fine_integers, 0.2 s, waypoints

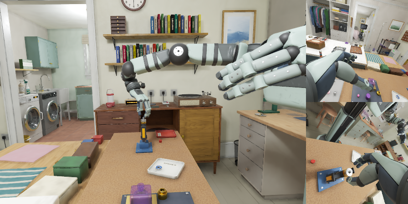R 499 -382 161, 0 0 -100, -47 88 0, 39, tips 12 14 104, 20 65 105, 5 65 105, -8 34 56. L 419 220 330, 29 -83 -48, -95 -30 -4, 81, tips 13 10 103, 18 -89 104, 3 -89 105, -11 -90 102. Base. Camera 593 450 338, -17 -98 -14, -99 17 -2
49855,-38180,16123,-7672,30430,-15,3861,1239,1365,10437,1960,6454,10524,476,6519,10522,-837,3371,5581,41871,22032,33041,18407,-13788,11290,8060,1260,1026,10333,1775,-8897,10428,337,-8947,10526,-1057,-9014,10208,0,0,0

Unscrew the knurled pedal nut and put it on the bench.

49792,-37892,15367,-7678,30431,-18,3881,1256,1352,10437,1957,6462,10521,478,6533,10522,-856,3373,5622,41877,22031,33036,18408,-13794,11299,8060,1259,1026,10333,1776,-8897,10428,337,-8946,10527,-1057,-9014,10208,-22,-12,-2
